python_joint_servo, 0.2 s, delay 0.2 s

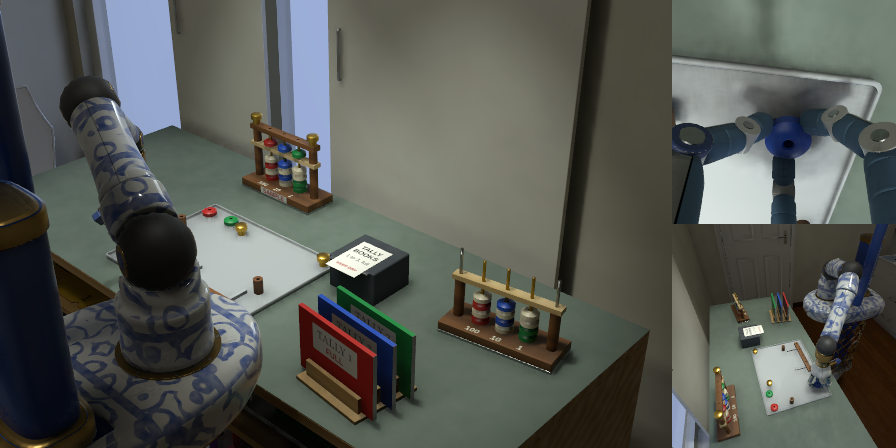R joints -74 65 -23 70 28 50 -23, 344 506 31, 0 1 -100, 38 93 1, 26, tips 0 -17 146, 19 11 146, -21 12 146. Torso joints 572. Base. Camera -578 -989 1029, 62 61 -49, 70 -72 -1
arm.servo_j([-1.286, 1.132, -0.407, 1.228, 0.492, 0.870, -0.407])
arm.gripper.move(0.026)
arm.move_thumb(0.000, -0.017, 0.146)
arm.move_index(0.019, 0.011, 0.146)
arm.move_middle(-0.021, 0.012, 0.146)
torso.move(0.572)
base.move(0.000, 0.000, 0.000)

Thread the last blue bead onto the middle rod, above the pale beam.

arm.servo_j([-1.215, 0.922, -0.430, 1.529, 0.490, 0.793, -0.593])
arm.gripper.move(0.012)
arm.move_thumb(0.000, -0.008, 0.142)
arm.move_index(0.007, 0.004, 0.140)
arm.move_middle(-0.008, 0.005, 0.140)
